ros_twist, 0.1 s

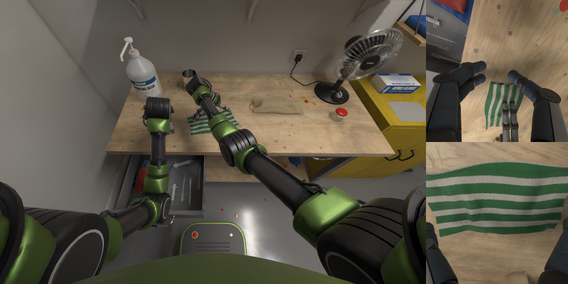R 699 7 948, 1 1 -100, -31 95 0, 126, tips 0 -103 127, 12 102 129, -12 102 129. L 580 212 1013, 9 2 -100, 95 29 9, 35, tips 0 26 145, 12 -25 147, -12 -25 147. Base. Head 0 58. Camera 104 1 1638, 53 0 -85, 0 -100 0

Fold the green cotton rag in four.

right_twist: {linear: {x: 0.006, y: 0.005, z: -0.084}, angular: {x: -0.01, y: 0.01, z: -0.05}}
right_gripper: {position: 0.126}
right_thumb: {thumb_x: 0.000, thumb_y: 0.000, thumb_z: 0.000}
right_index: {index_x: 0.000, index_y: 0.000, index_z: 0.000}
right_middle: {middle_x: 0.000, middle_y: 0.000, middle_z: 0.000}
left_twist: {linear: {x: 0.000, y: 0.000, z: 0.000}, angular: {x: 0.00, y: 0.00, z: 0.00}}
left_gripper: {position: 0.034}
left_thumb: {thumb_x: 0.000, thumb_y: 0.000, thumb_z: 0.000}
left_index: {index_x: 0.000, index_y: 0.000, index_z: 0.000}
left_middle: {middle_x: 0.000, middle_y: 0.000, middle_z: 0.000}
cmd_vel: {linear: {x: 0.000, y: 0.000}, angular: {z: 0.00}}
head: {pan: 0.00, tilt: 0.00}
